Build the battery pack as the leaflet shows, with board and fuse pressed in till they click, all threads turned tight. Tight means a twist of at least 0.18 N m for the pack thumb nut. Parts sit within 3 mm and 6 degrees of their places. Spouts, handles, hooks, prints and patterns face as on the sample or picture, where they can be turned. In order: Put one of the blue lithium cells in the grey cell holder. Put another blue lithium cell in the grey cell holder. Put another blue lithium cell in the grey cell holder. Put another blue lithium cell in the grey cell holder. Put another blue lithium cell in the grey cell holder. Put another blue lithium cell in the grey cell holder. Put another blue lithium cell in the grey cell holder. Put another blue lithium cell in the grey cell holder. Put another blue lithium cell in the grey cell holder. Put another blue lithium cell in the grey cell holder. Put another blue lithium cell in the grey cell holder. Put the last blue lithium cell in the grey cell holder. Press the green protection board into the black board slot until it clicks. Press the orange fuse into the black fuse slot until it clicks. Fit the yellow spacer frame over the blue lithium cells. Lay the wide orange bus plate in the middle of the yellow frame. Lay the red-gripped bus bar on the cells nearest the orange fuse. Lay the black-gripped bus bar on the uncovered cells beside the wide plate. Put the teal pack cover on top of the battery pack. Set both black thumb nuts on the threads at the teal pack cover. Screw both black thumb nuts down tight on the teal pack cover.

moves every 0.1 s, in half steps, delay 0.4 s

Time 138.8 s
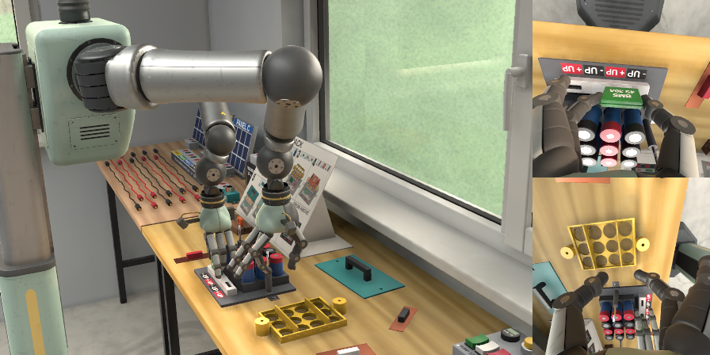C517 R499651585500600500407501462038t500472645i523602629m500527647r477602629e506539523 L460671643500600500462500593051t500536644i523422645m500467646r477422645e455563706

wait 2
L493506501
L493500501
L493496501
L494494499
hold
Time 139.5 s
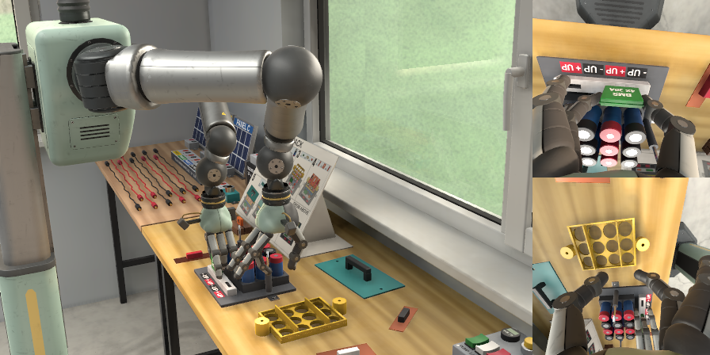C517 R499651585500600500407500462038t500472645i523602629m500527647r477602629e506539523 L461672643500600500462500593050t500535644i523422645m500468645r477422645e455563706

hold
Lt500475494m500536487
Lt500491499m500513498
Lt500501500m500500501
Lm500499500
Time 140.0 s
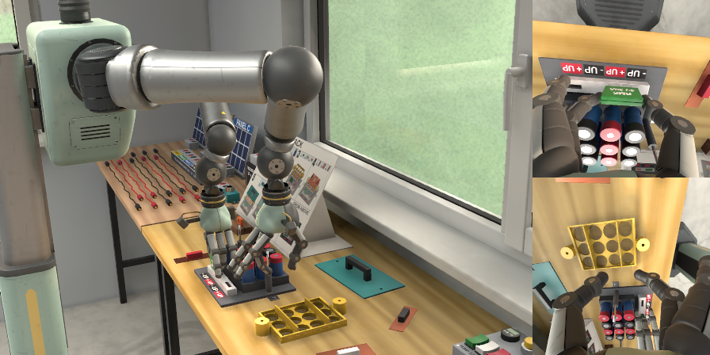C517 R499651585500600500407500462038t500472645i523602629m500527647r477602629e506539523 L460671643500600500462500593050t500535644i523422645m500468646r477422645e455562706

hold
Lt500500499m500501499
Lt500502499m500499499
Lt500503500m500498500
Lt500504500m500498500
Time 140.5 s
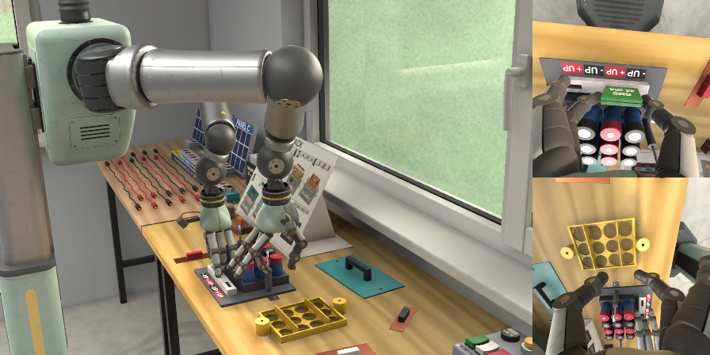C517 R499651585500600500407500462038t500472645i523602629m500527647r477602629e506539523 L460671643500600500462500593055t500537644i523422645m500465647r477422645e455562706

Lt500502500
L498496501t500501500i500489494r500489494e503494495
L498484501t500500501i500483491m500499500r500483491e504484499
L497470502i500485492r500485492
L497446502i500488492m500499500r500487491
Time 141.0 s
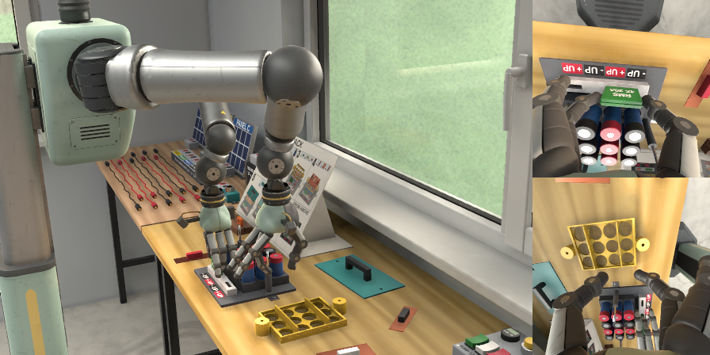C517 R499651585500600500407500462038t500472645i523602629m500527647r477602629e506539523 L460671643500600500462500592060t500540644i523422645m500463646r477422645e455562706

L498424507i500491493r500491492
L501422527i500492493r500492493
L505436552
L508462582e456458567
L513484607500498500500e439468578
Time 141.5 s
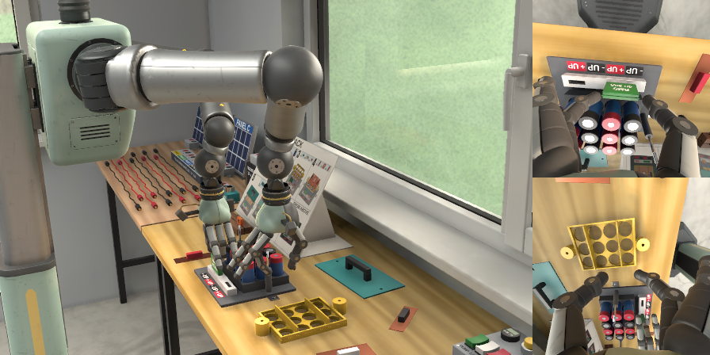C517 R499651585500600500407500462038t500472645i523602629m500527647r477602629e506539523 L460662643500600500462500592062t500541645i523405635m500462646r477405635e455554708

L516498617i500498498e429478578
L516502617
L516504617
L516504617502498499500i500495496
L517502619
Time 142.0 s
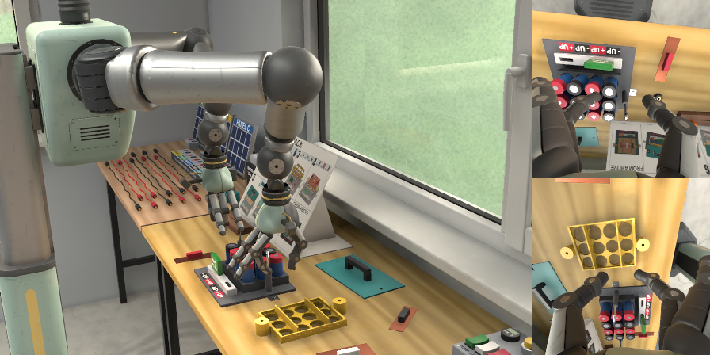C517 R499651585500600500407500462038t500472645i523602629m500527647r477602629e506539523 L463650663500600500461500592061t500541645i523402633m500462646r477398630e442544727

L516502617i500497497e440488537
L516502617500498500500i500497497e451490525
L516504615i500497497e459496519
Re501506502 L513516607e470504513
L513528594e487510505
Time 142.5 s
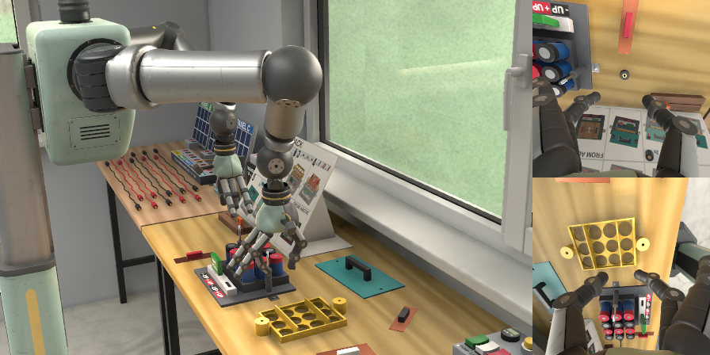C517 R499651585500600500407500462038t500472645i523602629m500527647r477602629e506539523 L468651695500600500460500592061t500541645i523400631m500462646r477398630e422541742

L509548564502498499500
L504564535i500496496
L501556512502500499500
L498536501
L498516497
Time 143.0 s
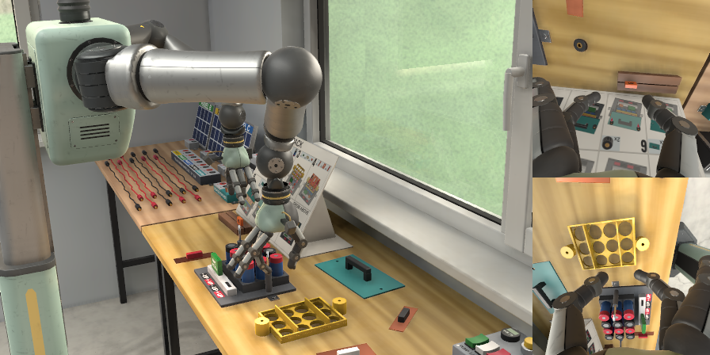C517 R499651585500600500407501462038t500472645i523602629m500527647r477602629e506540522 L472657724500600500459500591061t500541645i523400632m500462646r477398630e415543745

hold
hold
hold
hold
hold
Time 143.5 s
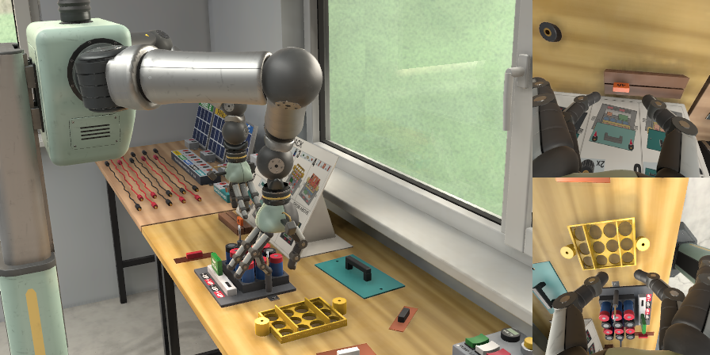C517 R499651585500600500407500462038t500472645i523602629m500527647r477602629e506540522 L472668727500600500459500591061t500541645i523400631m500462646r477398629e417548744

hold
L499498498
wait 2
L498508497t500497500i500497498m500503500
L496520498500498500500t500493500m500505500
L496526498t500490500
L499526498t500495500m500505500
L499524498t500495500m500504500
L499520498t500497500m500504500
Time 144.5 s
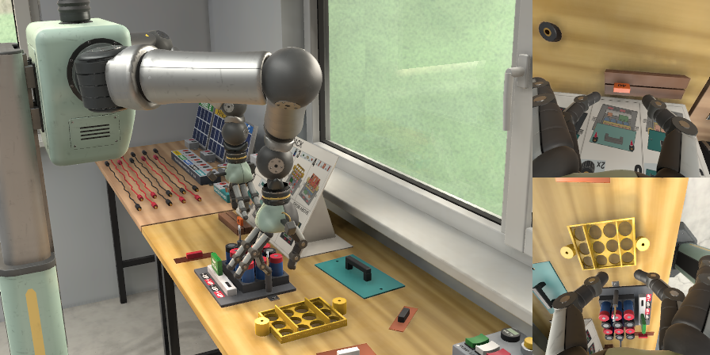C517 R499651585500600500407500462038t500472645i523602629m500527647r477602629e506540522 L472669727500600500459500591060t500540645i523399631m500463646r477398629e417549743

L497510500t500499500m500501500
Lt500491498i500502502m500512498r500502502
L499498498t500499500i500499500m500501500r500499500
Lt500496500i500501500m500504500
Lt500500501i500500499m500499501
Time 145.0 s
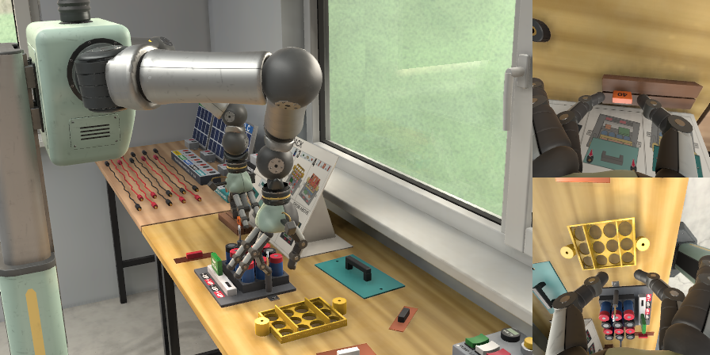C517 R499651585500600500407500462038t500472645i523602629m500527647r477602629e506540522 L472676727500600500458500591046t500532645i523397629m500469646r477398629e419553742

Lt500496501m500503501
Lt500495500m500504500
Lt500495500m500504500
Lt500494500m500505500
Lt500495500m500504500
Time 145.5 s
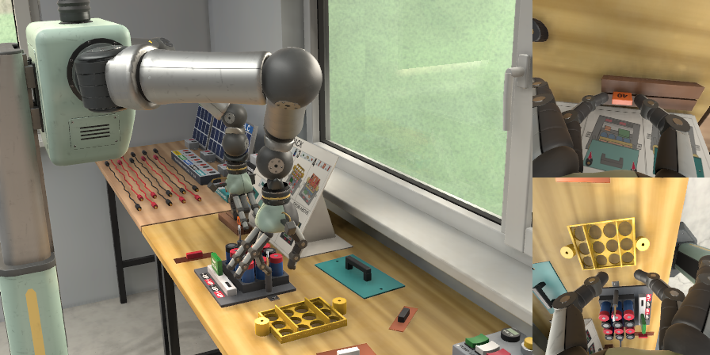C517 R499651585500600500407500462038t500472645i523602629m500527647r477602629e506540522 L472676727500600500458500591037t500528645i523401632m500474646r477397629e419553742

Lt500495500m500504500
Lt500494498i500496496m500509497r500501501
Lt500483493i500499499m500526489r500503503
Lt500473486i500502501m500540477r500506505
L497498500t500471485i500504503m500543474r500507506
